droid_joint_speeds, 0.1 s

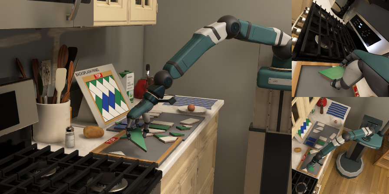R joints 44 70 61 12 -3, 604 -499 93, -1 -3 -100, 75 -66 1, 31, tips 15 15 124, 15 77 125, 6 45 62. Torso joints 852. Base. Camera 1964 -6 540, -93 -32 -20, -33 94 3

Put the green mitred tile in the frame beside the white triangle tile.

[-0.12, 0.29, -0.54, 0.23, -0.13, 0.83, 0.000, 0.000, 0.000, 0.000, 0.000, 0.000, 0.000, 0.000, 0.000, 0.000, 0.000, 0.000, 0.00]
